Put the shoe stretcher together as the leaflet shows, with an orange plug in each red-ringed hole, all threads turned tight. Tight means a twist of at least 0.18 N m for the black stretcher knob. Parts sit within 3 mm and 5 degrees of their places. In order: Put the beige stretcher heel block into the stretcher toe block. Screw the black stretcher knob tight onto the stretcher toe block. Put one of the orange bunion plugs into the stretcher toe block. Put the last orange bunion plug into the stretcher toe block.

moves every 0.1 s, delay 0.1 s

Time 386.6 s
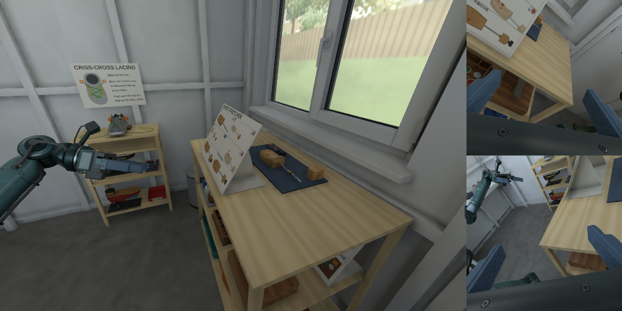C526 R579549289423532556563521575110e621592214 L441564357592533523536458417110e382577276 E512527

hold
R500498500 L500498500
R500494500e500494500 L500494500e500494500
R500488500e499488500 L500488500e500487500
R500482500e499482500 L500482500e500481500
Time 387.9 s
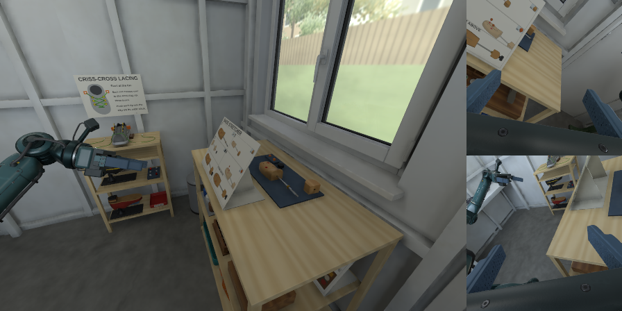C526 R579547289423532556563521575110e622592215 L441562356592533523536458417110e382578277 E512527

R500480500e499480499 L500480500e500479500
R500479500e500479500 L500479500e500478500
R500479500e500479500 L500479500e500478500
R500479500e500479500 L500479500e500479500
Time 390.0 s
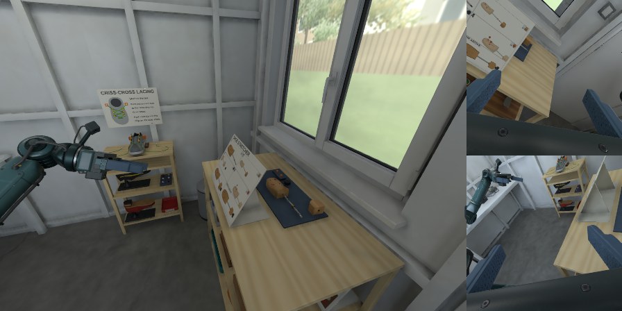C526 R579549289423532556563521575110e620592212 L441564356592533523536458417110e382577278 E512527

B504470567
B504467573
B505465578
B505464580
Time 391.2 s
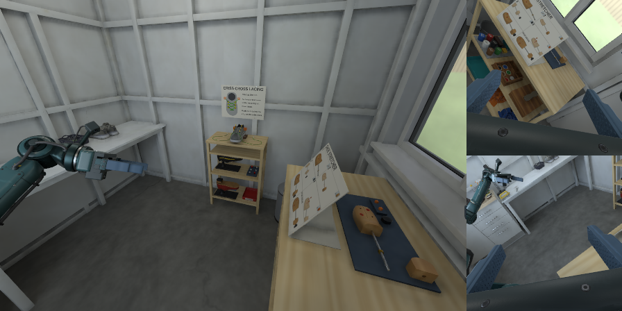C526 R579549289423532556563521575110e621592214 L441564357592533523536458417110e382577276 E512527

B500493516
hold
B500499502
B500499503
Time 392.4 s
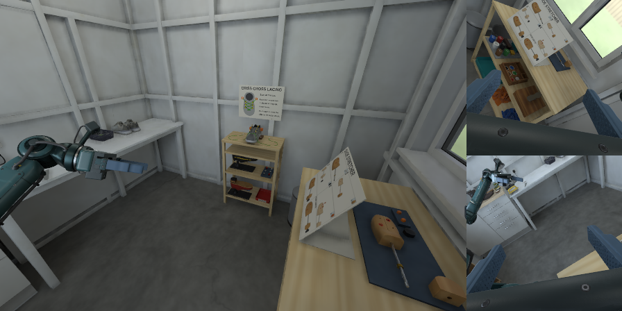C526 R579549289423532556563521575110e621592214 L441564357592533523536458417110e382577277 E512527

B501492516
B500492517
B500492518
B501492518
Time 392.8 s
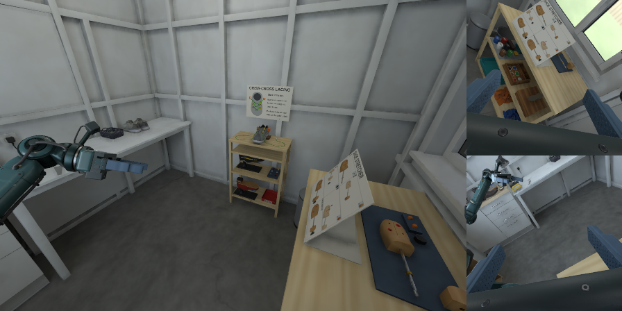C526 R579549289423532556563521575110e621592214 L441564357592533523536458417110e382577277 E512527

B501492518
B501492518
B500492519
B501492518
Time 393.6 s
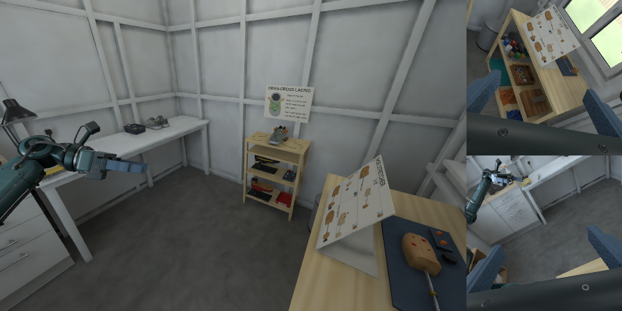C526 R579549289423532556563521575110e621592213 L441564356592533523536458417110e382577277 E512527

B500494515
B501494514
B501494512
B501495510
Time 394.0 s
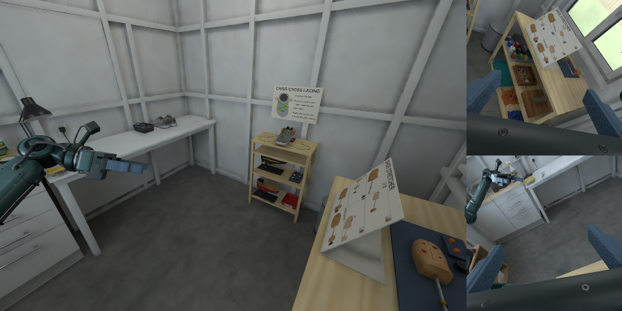C526 R579549289423532556563521575110e621592214 L441564357592533523536458417110e382577277 E512527

B500496508
B500497507
B500498506
hold
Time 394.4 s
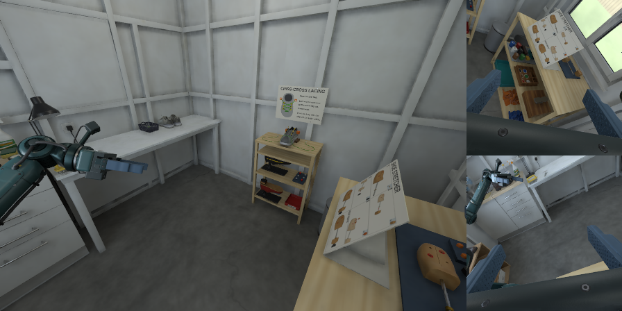C526 R579549289423532556563521575110e621592214 L441564357592533523536458417110e382577277 E512527

B500499502
hold
B500499502
B500498503
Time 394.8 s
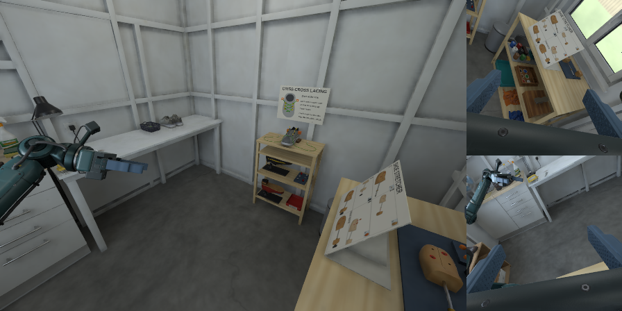C526 R579549289423532556563521575110e621592214 L441564357592533523536458417110e382577276 E512527

B500498505
B500497506
B500497507
B500496508
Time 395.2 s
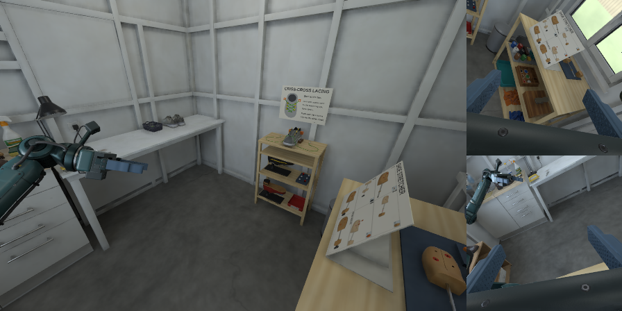C526 R579549289423532556563521575110e621592214 L441564357592533523536458417110e382577277 E512527

B501496509
B501496509
B500497508
B500497507
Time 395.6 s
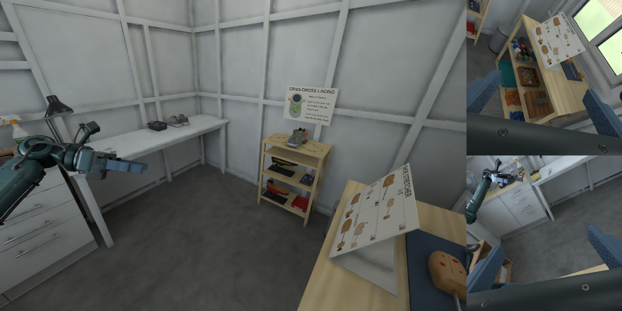C526 R579549289423532556563521575110e621592214 L441564356592533523536458417110e382577277 E512527

B500497506
B500498504
B500499503
hold
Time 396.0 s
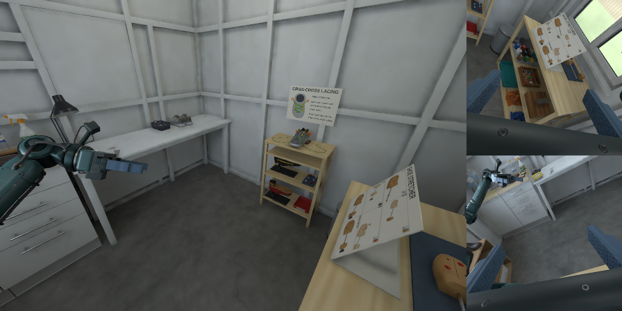C526 R579549289423532556563521575110e621592214 L441564356592533523536458417110e382577276 E512527

hold
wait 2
E498500
E483504
E455511
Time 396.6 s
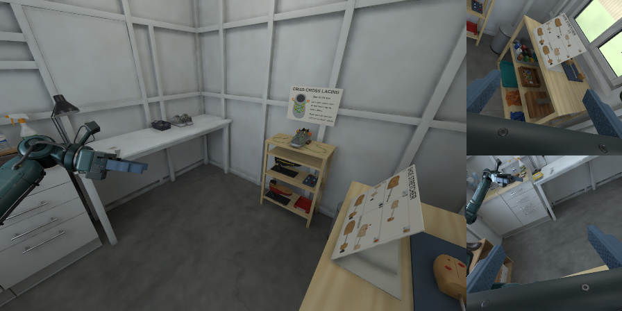C526 R579549290423532556563521575110e621592215 L441564356592533523536458417110e382577276 E512527

E419520
E388527
E369531
E365532
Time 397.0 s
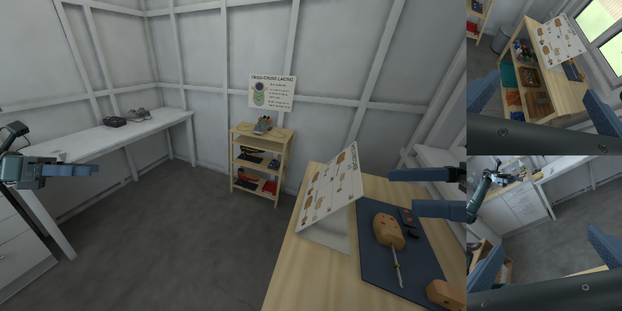C530 R560547308411532534541521589110e620591246 L409562337583533546556458429110e373576244 E497530

E377529
E404523
E441515
hold
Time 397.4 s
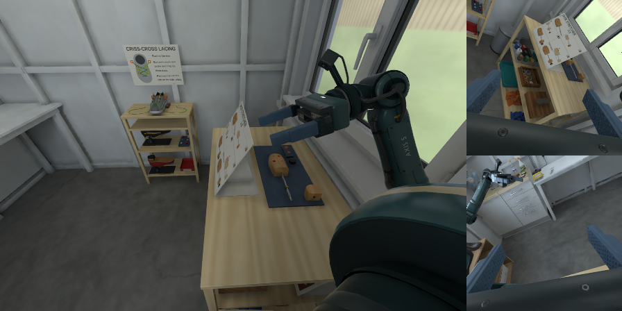C537 R512545328406532485491521597110e595588305 L367560276548533581584458467110e382573178 E467537

hold
hold
hold
hold
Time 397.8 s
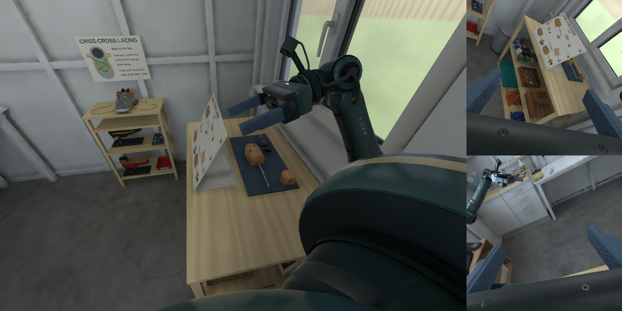C539 R502544328408532475481521596110e586587314 L363559263540533586587458476110e388572166 E461539

hold
R506513510505498498500
R512527521510496495474
R517539531515493492500
R520544536518492491500
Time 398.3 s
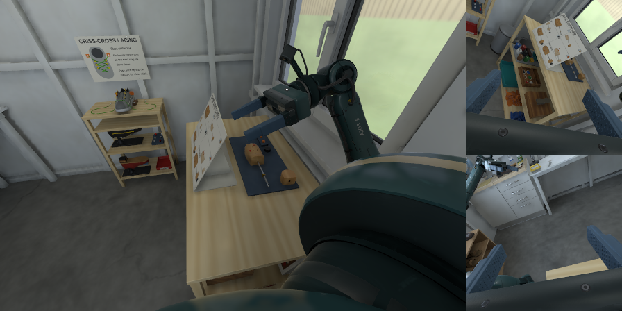C539 R505551334411538475478513597104e586588313 L363559263540533586587458476110e388572166 E461539

R522548538519490491500
R522549538518490490500e510490500
R522549539518489490500e514482503
R522548539518488490500e512480506
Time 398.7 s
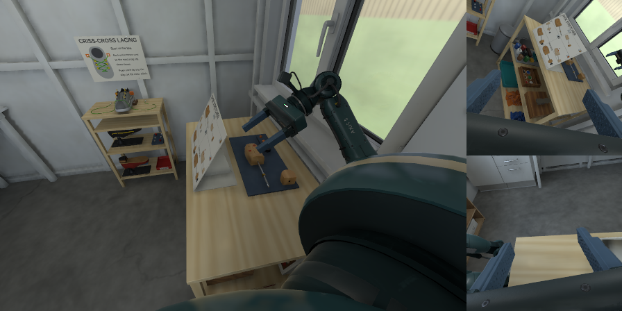C539 R514571350421555475465492593084e588587312 L363559263540533586587458476110e388572166 E461539

R522548538517487490500e512476508
R523548539517486490500e507477511
R525547539517485489500
R527545538518483489500
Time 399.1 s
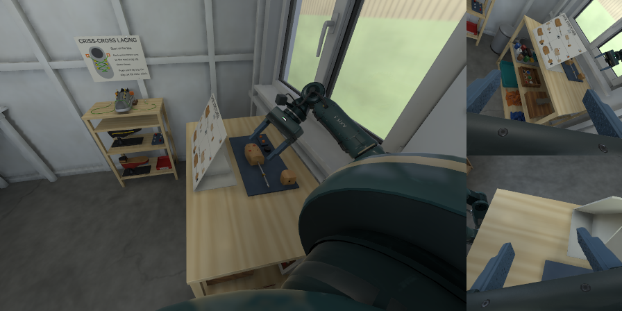C539 R525593367436573475442476578084e592576317 L363559263540533586587458476110e388572166 E461539

R532541535519478487500
R536536531520474485500
R538528526519472483500
R538523522517471483500
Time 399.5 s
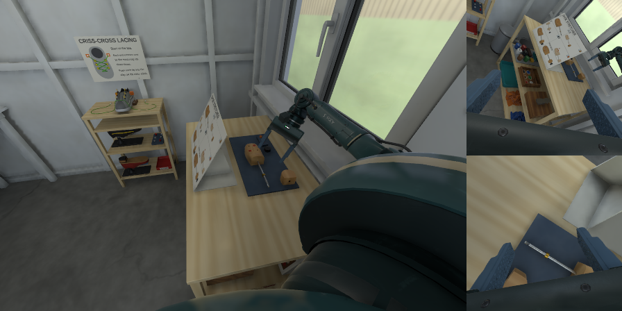C539 R539609380461590479415474546084e589570323 L363559263540533586587458476110e388572166 E461539

R538521519515470483500
R538523517512469483500
R535532514509471484500e495503502
R530541510507475486500
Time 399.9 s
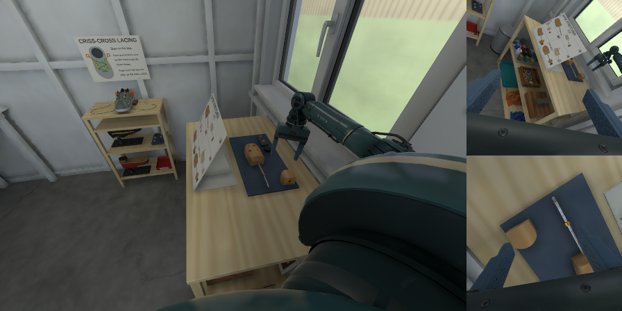C539 R553617387488598484401489507084e588568326 L363559263540533586587458476110e388572166 E461539

R519542504504484491500
R508534500502493496500
R502520499
R500507500
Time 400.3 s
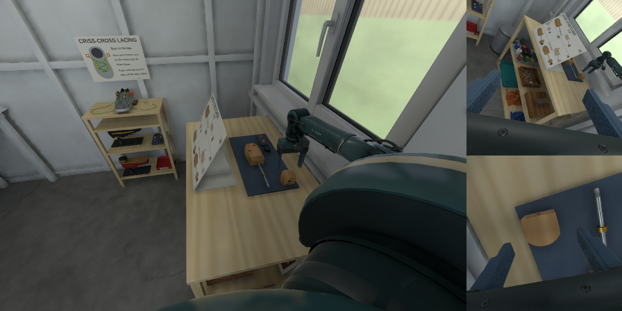C539 R560633388501599488401499487084e586571325 L363559263540533586587458476110e388572166 E461539

hold
hold
hold
R502511495500500499500
R504522490500499499489
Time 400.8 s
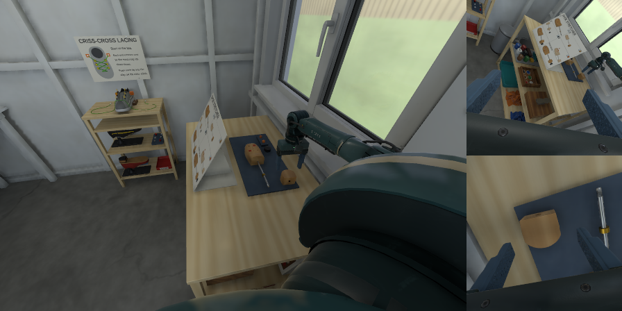C539 R560633388501599488401500487084e586572325 L363559263540533586587458476110e388572166 E461539

R504527490
R503525495
R501524497
R500522497
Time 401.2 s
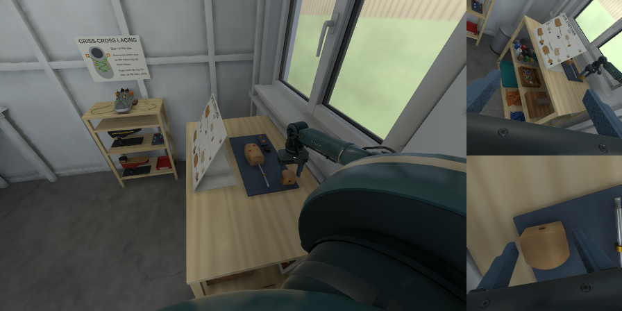C539 R561644385502599488401500486073e587574323 L363559263540533586587458476110e388572166 E461539

R500513498
R500505499
hold
R500500500
R500500500500500500460
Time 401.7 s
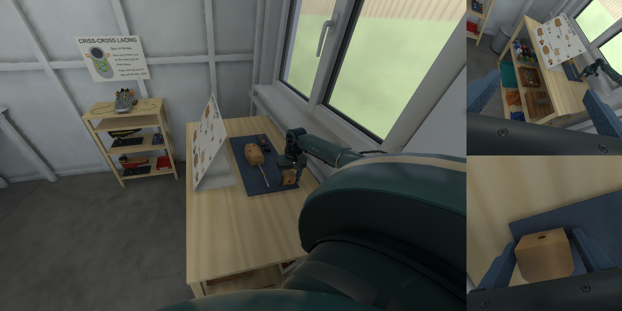C539 R561649384502599488401500486073e586576322 L363559263540533586587458476110e388572166 E461539

R500500500500500500460
R500500500500500500460
R500500500500500500460
R500500500500500500490
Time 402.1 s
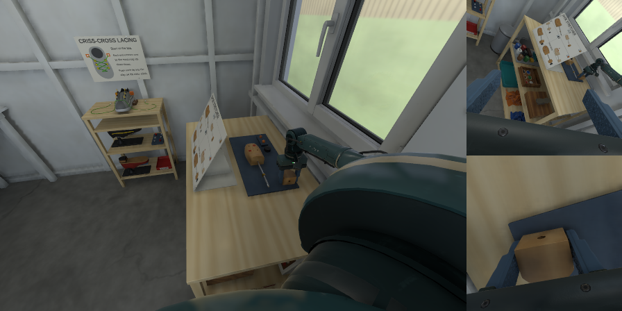C539 R561649384502599488401500486057e586576322 L363559263540533586587458476110e388572166 E461539

R500500500500500500490
R500497500500500500490
R500485500
R499472500500503500500e508490499
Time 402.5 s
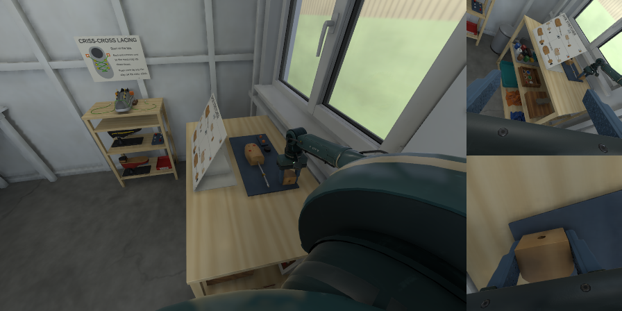C539 R561647384502599488401500486056e587575322 L363559263540533586587458476110e388572166 E461539

R495469500501515498500e507491499
R489474498502528496500e505495498
R485485498504539495500
R483494497505545495500
